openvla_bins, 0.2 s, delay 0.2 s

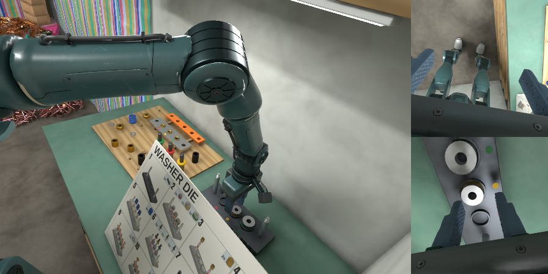R 83 193 707, -12 78 62, -75 34 -57, 40. L -614 -292 571, -12 78 62, 96 -7 28, 110. Base. Camera 637, 12 -78 -62

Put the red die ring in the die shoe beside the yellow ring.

95 116 133 127 132 131 86 128 128 128 128 128 128 255 128 128 128
